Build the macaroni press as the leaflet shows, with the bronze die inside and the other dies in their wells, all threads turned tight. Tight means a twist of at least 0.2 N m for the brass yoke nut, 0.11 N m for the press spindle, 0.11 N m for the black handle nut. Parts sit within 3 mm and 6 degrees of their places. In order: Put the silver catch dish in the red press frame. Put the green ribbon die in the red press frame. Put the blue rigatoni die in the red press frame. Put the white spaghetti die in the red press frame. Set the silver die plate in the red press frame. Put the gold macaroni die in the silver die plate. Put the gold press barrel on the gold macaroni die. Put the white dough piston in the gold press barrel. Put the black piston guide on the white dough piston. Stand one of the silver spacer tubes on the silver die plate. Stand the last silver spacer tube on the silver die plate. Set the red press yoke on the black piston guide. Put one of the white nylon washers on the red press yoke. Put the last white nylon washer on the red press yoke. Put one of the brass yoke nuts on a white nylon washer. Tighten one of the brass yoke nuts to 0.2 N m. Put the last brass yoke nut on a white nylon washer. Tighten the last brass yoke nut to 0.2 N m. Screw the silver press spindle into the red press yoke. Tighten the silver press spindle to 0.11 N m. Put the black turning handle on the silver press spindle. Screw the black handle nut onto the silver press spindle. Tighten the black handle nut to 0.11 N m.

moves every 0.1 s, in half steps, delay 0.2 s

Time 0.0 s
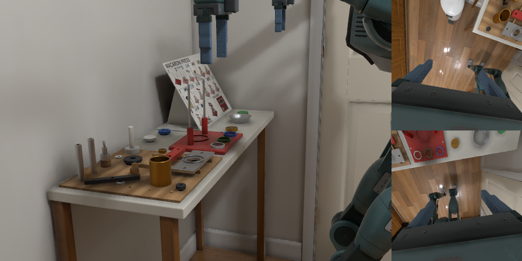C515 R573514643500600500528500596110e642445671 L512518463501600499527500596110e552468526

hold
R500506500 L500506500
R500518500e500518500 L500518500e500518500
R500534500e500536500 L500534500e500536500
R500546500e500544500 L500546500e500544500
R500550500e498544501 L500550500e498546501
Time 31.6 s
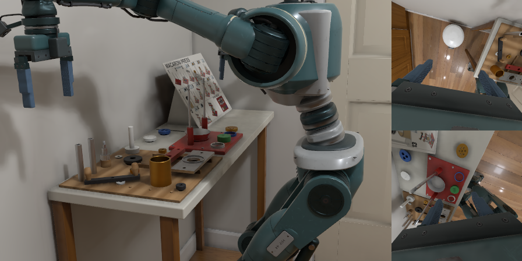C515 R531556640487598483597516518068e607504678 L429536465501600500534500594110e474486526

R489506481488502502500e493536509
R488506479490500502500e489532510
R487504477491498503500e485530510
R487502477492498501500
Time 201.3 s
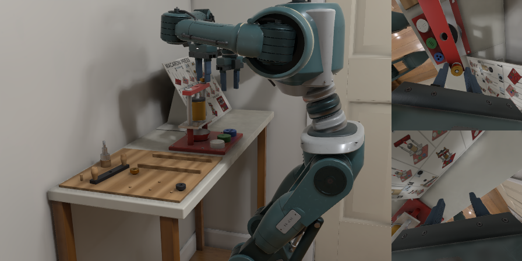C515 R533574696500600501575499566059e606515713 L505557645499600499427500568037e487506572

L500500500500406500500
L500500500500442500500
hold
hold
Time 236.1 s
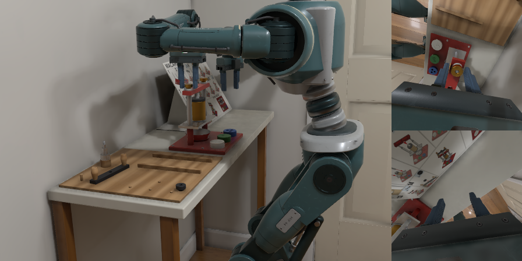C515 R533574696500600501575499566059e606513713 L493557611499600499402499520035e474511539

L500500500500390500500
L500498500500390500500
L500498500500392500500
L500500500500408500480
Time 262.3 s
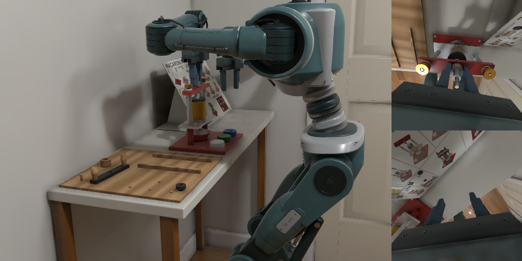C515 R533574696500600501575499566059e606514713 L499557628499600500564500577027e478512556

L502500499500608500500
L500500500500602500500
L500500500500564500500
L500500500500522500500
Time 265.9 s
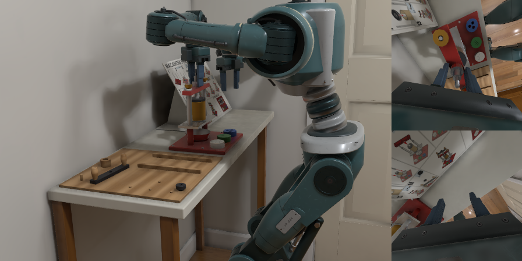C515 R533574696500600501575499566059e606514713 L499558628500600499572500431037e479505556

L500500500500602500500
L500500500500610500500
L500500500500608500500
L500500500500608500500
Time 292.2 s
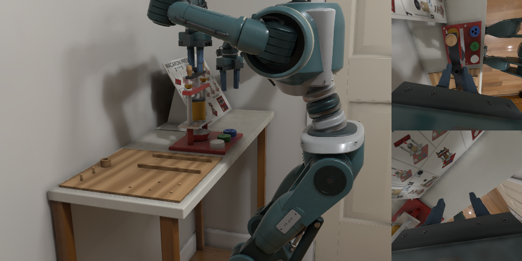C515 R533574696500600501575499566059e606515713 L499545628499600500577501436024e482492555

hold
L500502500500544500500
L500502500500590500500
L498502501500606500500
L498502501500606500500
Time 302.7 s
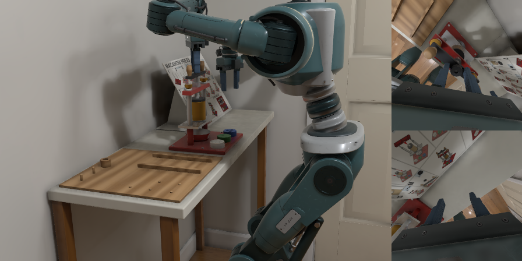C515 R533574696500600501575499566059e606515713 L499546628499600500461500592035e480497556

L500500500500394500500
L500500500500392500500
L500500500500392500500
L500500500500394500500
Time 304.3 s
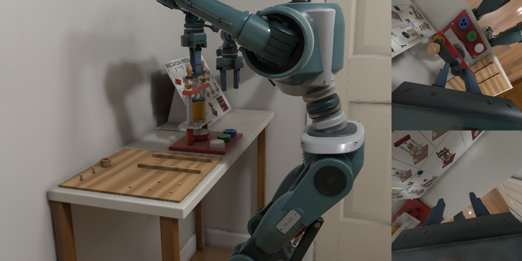C515 R533574696500600501575499566059e606515713 L499546628499600500551500414035e487480555

L500500500500486500500
L500500500500564500500
L500500500500602500500
L500500500500608500500
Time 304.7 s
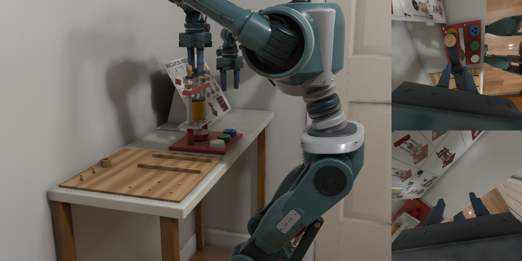C515 R533574696500600501575499566059e606515713 L499546628499600499569500428025e489477555

L500500500500606500500
L500500500500608500490
L500500500500606500500
L500500500500606500500
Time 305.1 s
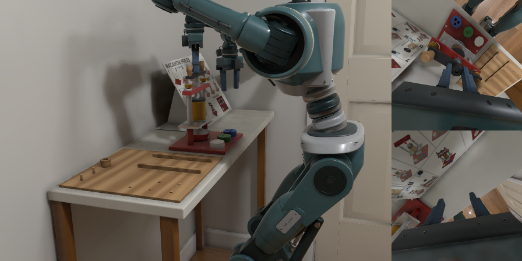C515 R533574696500600501575499566059e606515713 L499546628499600499485499401024e484485554

L500500500500606500500e494514500
L500500500500606500500
L500500500500606500500
L500500500500606500500
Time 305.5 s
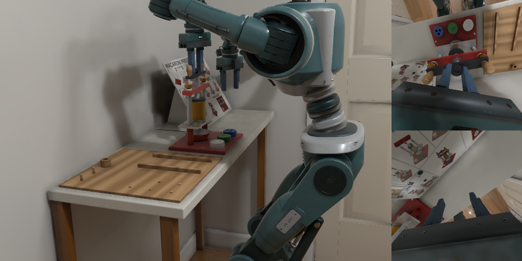C515 R533574696500600501575499566059e606515713 L499546628499600499417499444024e483489555

L500500500500608500500
L500500500500608500500
L500500500500606500500
L500500500500608500500
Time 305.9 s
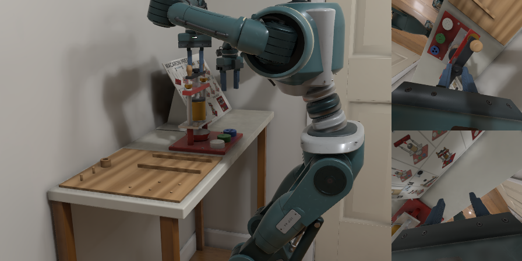C515 R533574696500600501575499566059e606515713 L499546628499600499402499521024e481494555

L500500500500608500500
L500500500500606500500
L500500500500606500500e498508501
L500500500500608500500
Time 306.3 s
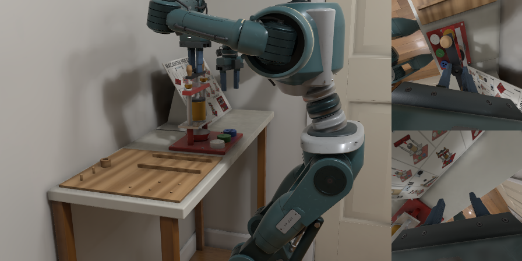C515 R533574696500600501575499566059e606515713 L499546628499600499449500586024e480498556

L500500500500608500500
L500500500500608500500
L500500500500606500500
L500500500500608500500
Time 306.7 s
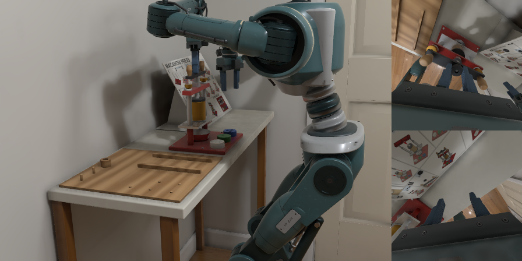C515 R533574696500600501575499566059e606515713 L499546628499600499519501598024e480500556

L500500500500608500500
L500500500500608500500
L500500500500606500500
L500500500500600500500
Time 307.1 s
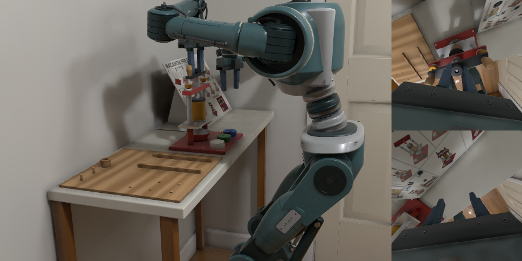C515 R533574696500600501575499566059e606515713 L499546628499600499589501545024e479504557

L500500500500562500500
hold
hold
L500500500500500500500
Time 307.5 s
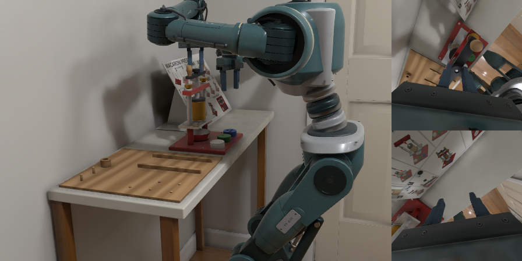C515 R533574696500600501575499566059e606515713 L499546628499600499600501498024e479505557

L500500500500492500510
L500500500500454500500
L500500500500414500500
L498500501500396500500e502480495
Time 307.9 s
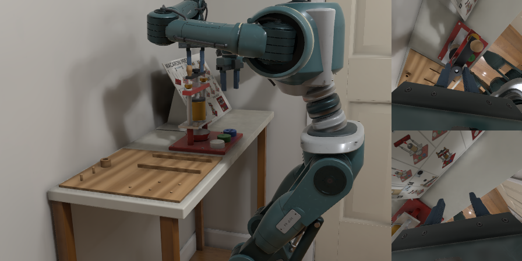C515 R533574696500600501575499566059e606515713 L499546628499600499599501513034e479505557

L498500501500392500500
L500500500500390500500
L500500500500390500500
L502500499500390500500
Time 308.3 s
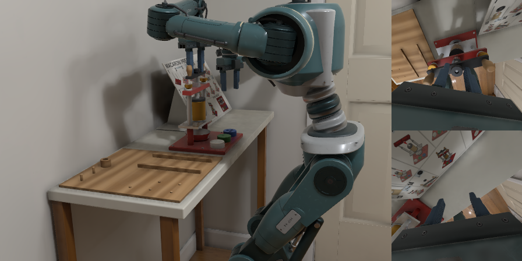C515 R533574696500600501575499566059e606515713 L499546628499600499559501581034e480501556

L500500500500390500500
L500500500500392500500
L500500500500392500500
L500500500500392500500
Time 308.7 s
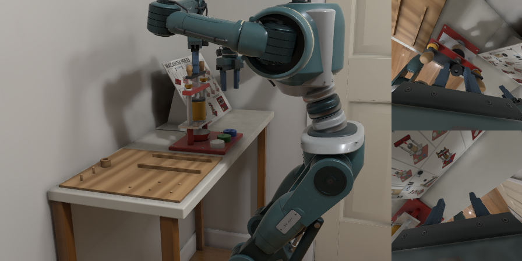C515 R533574696500600501575499566059e606515713 L499546628499600499479501598034e480498556

L500500500500390500500
L500500500500390500500
L500500500500390500500
L500498500500392500500
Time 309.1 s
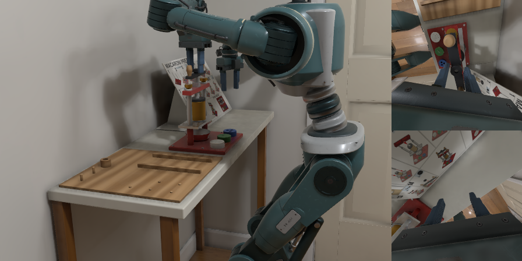C515 R533574696500600501575499566059e606515713 L499546628499600499413500550034e481495555

L500498500500392500500
L500500500500392500500
L500500500500392500500
L500500500500392500500
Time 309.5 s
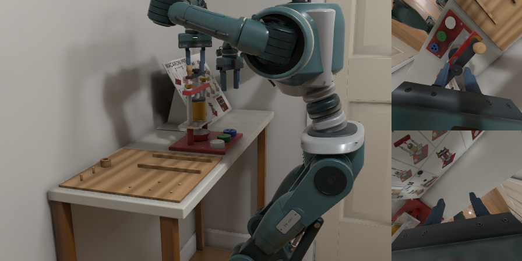C515 R533574696500600501575499566059e606515713 L499546628499600499405499469034e482491555

L502500499500406500481
L500500500500480500500
L500500500500558500500
L500500500500592500500
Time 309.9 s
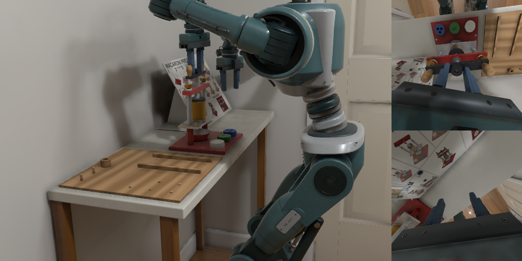C515 R533574696500600501575499566059e606515713 L499546628499600500434499425026e483489555

L500500500500598500500
L500500500500598500500
L500500500500598500500
L500500500500598500500e496510501
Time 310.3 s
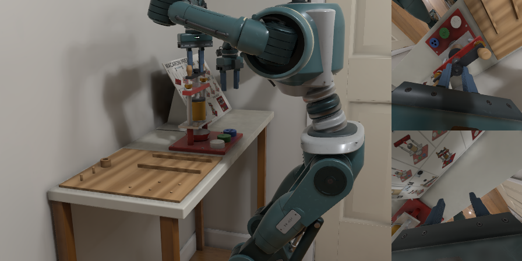C515 R533574696500600501575499566059e606515713 L499546628499600499401499488025e482493555

L500500500500598500500
L500500500500598500500
L500500500500600500500
L498500501500600500500
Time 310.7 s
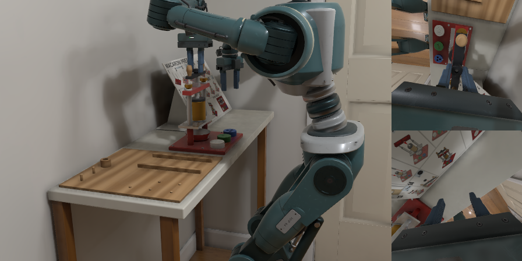C515 R533574696500600501575499566059e606515713 L499546628499600499419500559024e481496556

L498500501500598500500
L498500501503596501500
L500500500502598499500
L498500501500600500500
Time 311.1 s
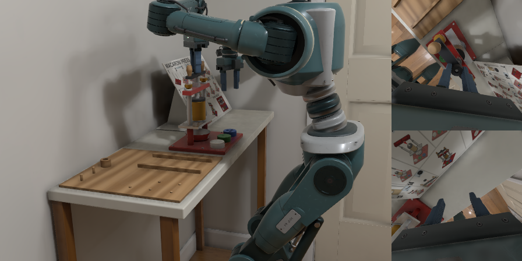C515 R533574696500600501575499566059e606515713 L499546628499600499481500598024e480500556

L498500501500600500500
L500500500500600500500
L500500500500600500500e499502498
L502500499500600500500
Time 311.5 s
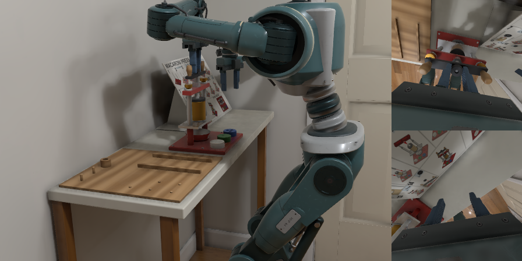C515 R533574696500600501575499566059e606515713 L499546628499600500553501585027e480502556

L502500499500594500500
L500502500500558500500
L500502500500522500500
hold
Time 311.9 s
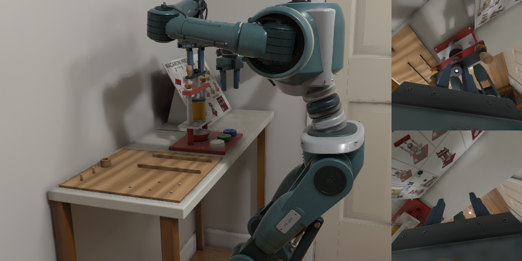C515 R533574696500600501575499566059e606515713 L499546628499600500592501539026e479503557

hold
L499502498500502500512
hold
L500500500
hold
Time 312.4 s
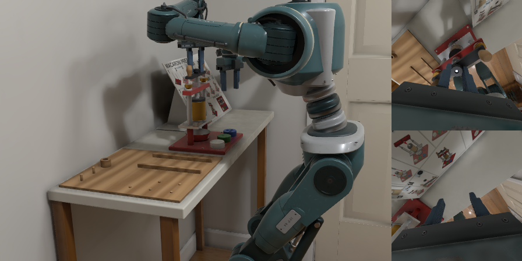C515 R533574696500600501575499566059e606515713 L499546628499600500593501537033e479504556

hold
hold
L500490500
L499476498
L499464492
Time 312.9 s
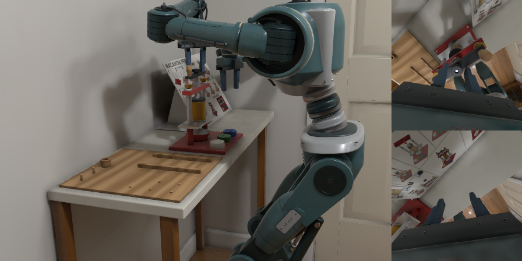C515 R533574696500600501575499566059e606515713 L499546628499600500593501536037e479503557

L496456482e502462482
L491452459e497452458
L486454435500500500540e491464435
L483462419500500500540e490470421
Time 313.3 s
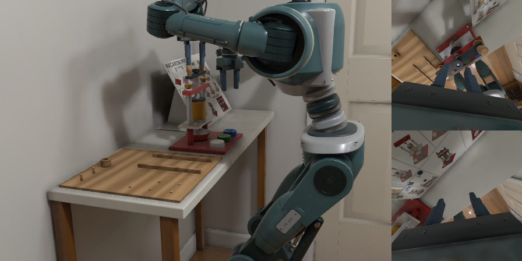C515 R533574696500600501575499566059e606515713 L498538625499600500593501537037e479496552

L481472409500500500539e494472408
L484484404e494488404
L484492406e498500407
L484494412497500499500
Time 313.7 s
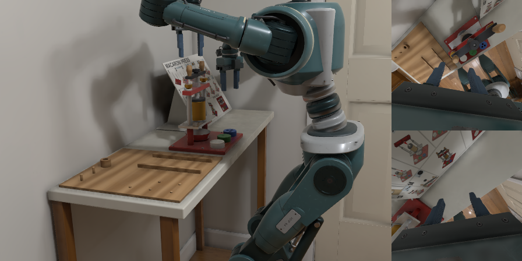C515 R533574696500600501575499566059e606515713 L495530606499600501593501537064e478491532

L489496425
L494498449
L495500468
L497500486
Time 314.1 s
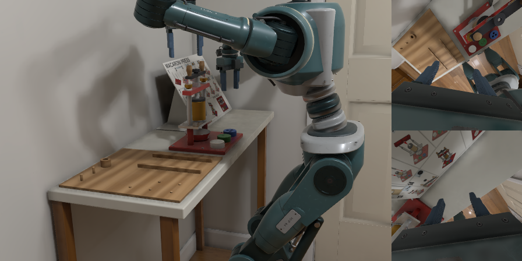C515 R533574696500600501575499566059e606515713 L492529588499600500593501537080e478493516

hold
hold
L500500500
hold
